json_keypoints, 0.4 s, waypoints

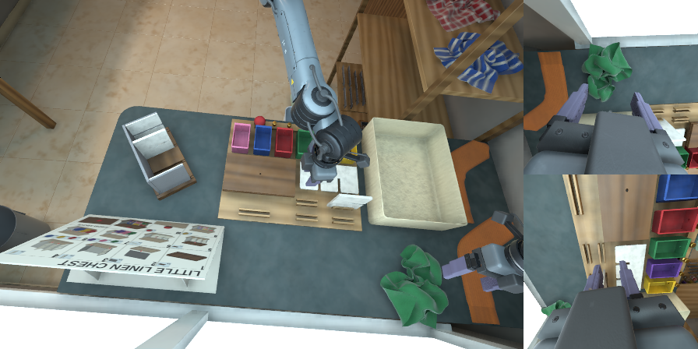R 196 -68 174, 0 -1 -100, -80 -60 0, 32. L 224 351 222, 24 7 -97, 29 -96 0, 80. Base. Camera 506 -73 796, -35 -16 -92, -56 83 7
{"right": {"points": [195.2, -66.8, 294.1, 216.5, -52.4, 174.0, 174.6, -83.8, 174.2]}, "left": {"points": [195.9, 342.9, 338.2, 239.2, 303.5, 222.1, 209.7, 399.0, 221.8]}, "base": [0.0, 0.0, 0.000]}

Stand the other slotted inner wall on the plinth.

{"right": {"points": [147.6, 73.5, 274.4, 170.6, 85.8, 154.4, 125.3, 59.6, 154.5]}, "left": {"points": [195.8, 342.6, 338.1, 239.0, 303.2, 222.0, 209.6, 398.7, 221.6]}, "base": [0.0, -0.1, 0.000]}
